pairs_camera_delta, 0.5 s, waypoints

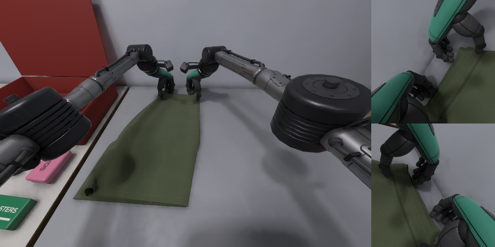R 39 -133 645, 4 75 67, -47 -57 67, 51, tips 14 14 124, 21 79 126, 4 79 126, -13 80 121, -28 82 109. L -90 -136 643, -4 75 66, -51 55 -66, 50, tips 15 -14 124, 21 -79 125, 4 -80 125, -13 -80 122, -28 -82 109. Base. Head 0 27. Camera 381, 0 -71 -71

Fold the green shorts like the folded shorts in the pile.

R: position x=+0 y=+4 z=+4 rotation rx=-0.1 ry=+0.1 rz=+0.0 grip=-1 thumb thumb_x=+0 thumb_y=+0 thumb_z=+0 middle middle_x=+0 middle_y=+0 middle_z=+0 ring ring_x=+0 ring_y=+0 ring_z=+0 little little_x=+0 little_y=+0 little_z=+0 | L: position x=-1 y=+5 z=+5 grip=+1 thumb thumb_x=+0 thumb_y=+0 thumb_z=+0 index index_x=+0 index_y=+0 index_z=+0 middle middle_x=+0 middle_y=+0 middle_z=+0 ring ring_x=+0 ring_y=+0 ring_z=+0 little little_x=+0 little_y=+0 little_z=+0 | base forward=+0 left=+0 turn_left=+0.0
